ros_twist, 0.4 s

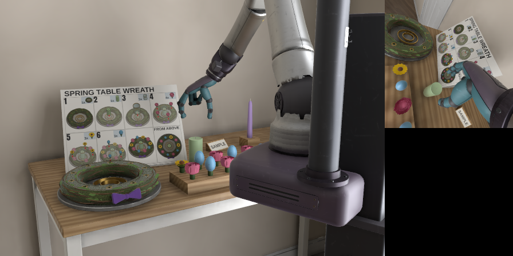R 546 -214 989, 0 0 -100, 89 45 0, 75, tips 15 2 125, 24 92 125, 6 92 125, -10 40 66, -21 39 60. Base. Camera -348 844 1273, 64 -74 -23, -76 -65 -1

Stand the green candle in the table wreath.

twist: {linear: {x: 0.000, y: 0.002, z: -0.001}, angular: {x: 0.00, y: 0.00, z: 0.00}}
gripper: {position: 0.076}
thumb: {thumb_x: 0.000, thumb_y: 0.000, thumb_z: 0.000}
index: {index_x: 0.000, index_y: 0.000, index_z: 0.000}
middle: {middle_x: 0.000, middle_y: 0.000, middle_z: 0.000}
ring: {ring_x: 0.000, ring_y: 0.000, ring_z: 0.000}
little: {little_x: 0.000, little_y: 0.000, little_z: 0.000}
cmd_vel: {linear: {x: 0.000, y: 0.000}, angular: {z: 0.000}}
